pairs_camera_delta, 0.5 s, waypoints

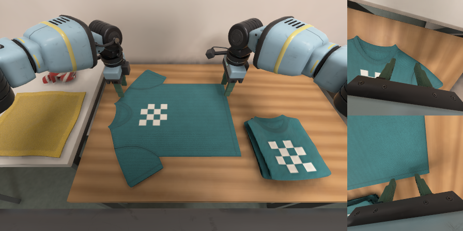R 199 -107 644, -2 59 81, 0 -81 59, 51. L -197 -105 650, -1 59 80, 0 -80 59, 51. Base. Head 0 54. Camera 513, 0 -59 -81

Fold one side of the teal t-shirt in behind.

R: position x=+3 y=+23 z=+30 | L: position x=+1 y=+22 z=+25 | head pan=-0.1 tilt=+0.0
